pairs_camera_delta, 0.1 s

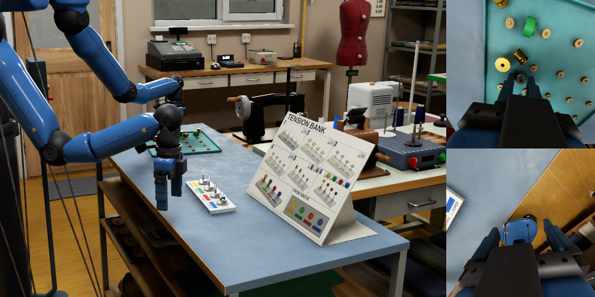R -145 136 1443, -1 96 29, -28 28 -92, 94. L -209 -66 2364, -1 96 29, 35 27 -90, 29. Base. Camera 652, 1 -96 -29

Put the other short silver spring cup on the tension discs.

R: position x=+0 y=+0 z=+0 | L: position x=+0 y=+4 z=+1 rotation rx=+0.1 ry=+0.0 rz=-0.1 grip=-17 | base forward=+0 left=+0 turn_left=+0.0
